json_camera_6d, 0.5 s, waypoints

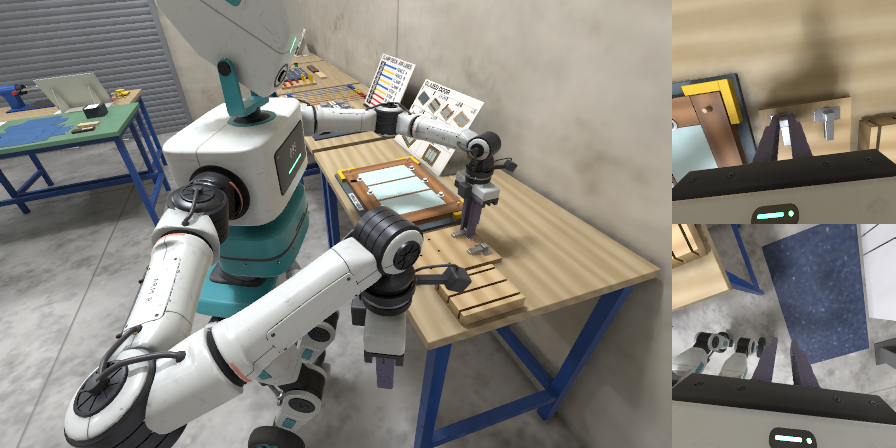R 77 228 522, 8 81 58, -17 58 -80, 24. L 387 16 985, 7 81 58, 28 54 -79, 17. Base. Camera 629, -7 -81 -58
{"right": {"position": [0.077, 0.228, 0.522], "rotation": [0.982, 0.037, -0.186, -0.173, 0.580, -0.796], "gripper": 0.024}, "left": {"position": [0.387, 0.016, 0.985], "rotation": [0.958, -0.216, 0.186, 0.276, 0.544, -0.792], "gripper": 0.017}, "base": [0.000, 0.000, 0.000]}

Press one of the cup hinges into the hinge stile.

{"right": {"position": [0.077, 0.228, 0.522], "rotation": [0.982, 0.037, -0.186, -0.173, 0.580, -0.796], "gripper": 0.024}, "left": {"position": [0.382, -0.005, 0.973], "rotation": [0.959, -0.216, 0.185, 0.276, 0.543, -0.793], "gripper": 0.000}, "base": [0.000, 0.000, 0.000]}
